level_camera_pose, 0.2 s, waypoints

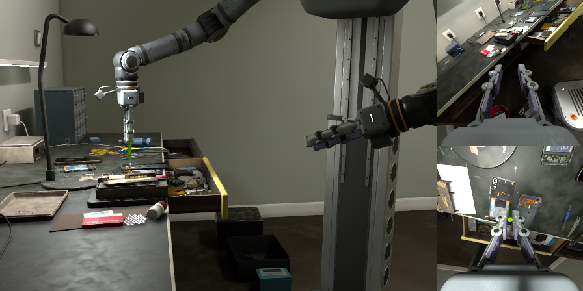R -280 202 1327, 0 100 0, -40 0 92, 9. L 203 142 864, -83 37 42, 54 31 78, 32. Camera 1081, 0 17 99, 100 0 0
R430551582500600500460500592009 L551536466417537542554531578032

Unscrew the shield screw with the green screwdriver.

R430551582500600500460500592000
